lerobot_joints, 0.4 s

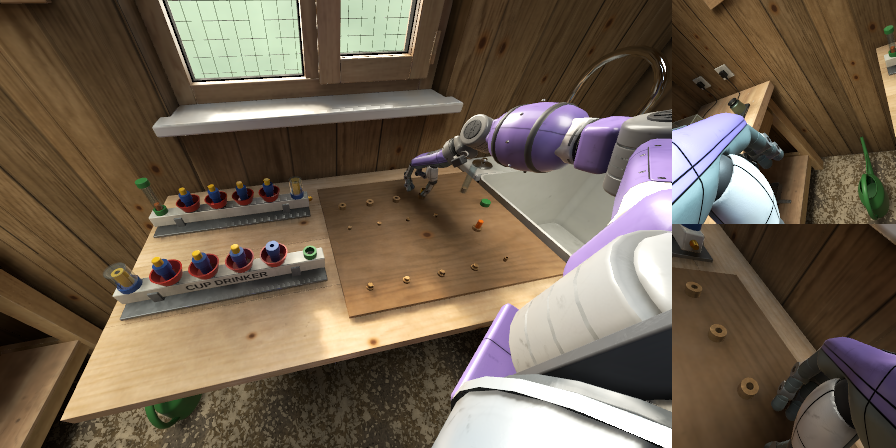R joints 119 96 -113 71 121 -40 -40, 399 -634 54, 0 1 -100, 100 -1 0, 28, tips 15 25 125, 24 69 126, 6 68 126, -10 40 66. L joints 126 89 -61 121 91 -92 32, 399 361 341, 0 0 -100, -100 0 0, 96, tips 15 12 123, 21 -106 124, 4 -106 125, -13 -107 122. Torso joints 428. Base. Head -44 44. Camera 146 -57 474, 52 -50 -70, -69 -72 0
{"right_j1.pos": 119.3, "right_j2.pos": 95.8, "right_j3.pos": -113.1, "right_j4.pos": 71.2, "right_j5.pos": 120.6, "right_j6.pos": -39.5, "right_j7.pos": -39.6, "right_grip.pos": 29, "right_thumb_x.pos": 14.6, "right_thumb_y.pos": 25.4, "right_thumb_z.pos": 124.5, "right_index_x.pos": 23.5, "right_index_y.pos": 68.8, "right_index_z.pos": 125.9, "right_middle_x.pos": 6.0, "right_middle_y.pos": 68.5, "right_middle_z.pos": 125.6, "right_ring_x.pos": -9.9, "right_ring_y.pos": 40.3, "right_ring_z.pos": 65.8, "left_j1.pos": 125.9, "left_j2.pos": 88.8, "left_j3.pos": -60.7, "left_j4.pos": 121.0, "left_j5.pos": 90.7, "left_j6.pos": -92.0, "left_j7.pos": 32.1, "left_grip.pos": 100, "left_thumb_x.pos": 15.1, "left_thumb_y.pos": 12.0, "left_thumb_z.pos": 123.1, "left_index_x.pos": 21.1, "left_index_y.pos": -105.7, "left_index_z.pos": 124.2, "left_middle_x.pos": 4.0, "left_middle_y.pos": -106.2, "left_middle_z.pos": 125.3, "left_ring_x.pos": -12.5, "left_ring_y.pos": -106.9, "left_ring_z.pos": 121.5, "t1.pos": 428.3, "forward.pos": 0.0, "left.pos": 0.0, "turn_left.pos": 0.0, "pan.pos": -43.8, "tilt.pos": 44.0}

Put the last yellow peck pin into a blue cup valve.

{"right_j1.pos": 117.7, "right_j2.pos": 91.4, "right_j3.pos": -117.3, "right_j4.pos": 59.4, "right_j5.pos": 135.1, "right_j6.pos": -40.7, "right_j7.pos": -53.5, "right_grip.pos": 29, "right_thumb_x.pos": 14.7, "right_thumb_y.pos": 25.4, "right_thumb_z.pos": 124.5, "right_index_x.pos": 23.5, "right_index_y.pos": 68.8, "right_index_z.pos": 125.9, "right_middle_x.pos": 5.9, "right_middle_y.pos": 68.8, "right_middle_z.pos": 125.6, "right_ring_x.pos": -9.9, "right_ring_y.pos": 40.6, "right_ring_z.pos": 65.7, "left_j1.pos": 125.9, "left_j2.pos": 88.8, "left_j3.pos": -60.7, "left_j4.pos": 121.0, "left_j5.pos": 90.7, "left_j6.pos": -92.1, "left_j7.pos": 32.1, "left_grip.pos": 100, "left_thumb_x.pos": 15.1, "left_thumb_y.pos": 12.0, "left_thumb_z.pos": 123.1, "left_index_x.pos": 21.1, "left_index_y.pos": -105.7, "left_index_z.pos": 124.2, "left_middle_x.pos": 4.0, "left_middle_y.pos": -106.2, "left_middle_z.pos": 125.3, "left_ring_x.pos": -12.5, "left_ring_y.pos": -106.9, "left_ring_z.pos": 121.5, "t1.pos": 428.4, "forward.pos": 0.0, "left.pos": 0.0, "turn_left.pos": 0.0, "pan.pos": -43.8, "tilt.pos": 44.0}
